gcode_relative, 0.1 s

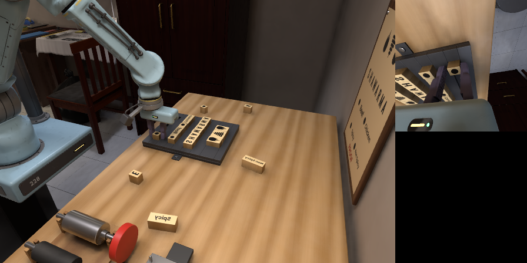R 477 164 37, -1 -1 -100, -100 2 1, 28. Base. Camera 843 -388 449, -32 78 -54, 93 37 -1

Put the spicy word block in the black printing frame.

G91 G1 X-1.0 Y-0.3 Z2.1 A0.0 B0.0 C0.0 S35.9
